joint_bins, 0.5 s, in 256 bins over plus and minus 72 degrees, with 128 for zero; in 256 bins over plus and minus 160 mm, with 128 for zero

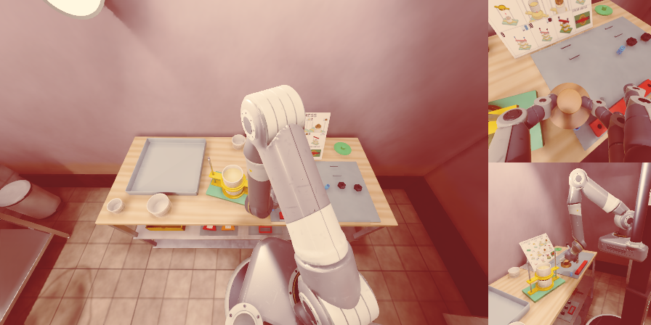R joints -45 48 1 140 69 -55 114, 444 165 136, 64 -18 -75, -27 -96 0, 38, tips 0 -32 175, 30 103 173, 0 29 177, -30 97 175. Torso joints 942. Base. Head 19 55. Camera 8 181 980, 54 19 -82, 33 -94 0

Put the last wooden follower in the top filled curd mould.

107 106 138 126 187 129 96 39 128 128 128 128 128 128 128 128 128 128 128 128 128 128 128 128 128 128
